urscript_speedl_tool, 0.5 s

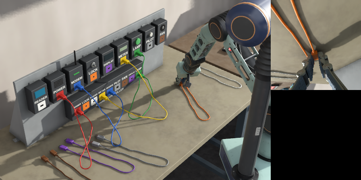R 218 1183 1732, -12 81 57, -98 0 -20, 15. Base. Camera 1209, 0 58 81, 100 0 0

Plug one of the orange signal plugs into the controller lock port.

speedl(in_tool([0.000, 0.001, -0.147, -0.03, -0.01, -0.04]), a=5)
rq_move(255)
set_base([0.000, 0.000, 0.000])
